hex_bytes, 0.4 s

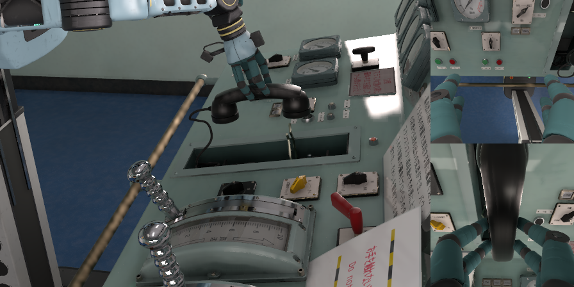R 67 547 1262, 37 93 -9, 19 1 98, 31, tips 19 -22 130, 19 25 131, -19 23 131, -19 -22 131. L 33 407 1549, 0 100 0, -22 0 -98, 112, tips 19 66 131, 19 -66 131, -19 -66 131, -19 66 131. Camera 1590, -3 47 88, 100 6 0

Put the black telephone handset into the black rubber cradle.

7BD71784E80B809829DB18008008008007FA7F280081080C800800800800800800800800800000800800800800800800800800800800800800
